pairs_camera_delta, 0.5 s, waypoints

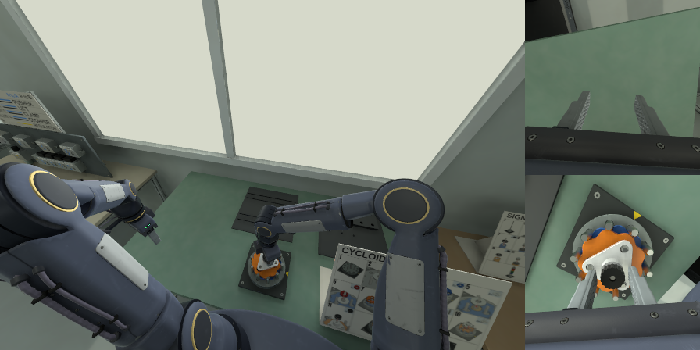R 16 301 647, -1 76 65, 36 61 -71, 42. L -405 221 634, 0 76 65, -87 -32 37, 60. Base. Camera 762, 0 -76 -65

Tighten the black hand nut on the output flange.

R: position x=+1 y=+0 z=+0 rotation rx=+0.4 ry=-47.7 rz=-41.0 | L: position x=+1 y=+0 z=+0 | base forward=+0 left=+0 turn_left=+0.0
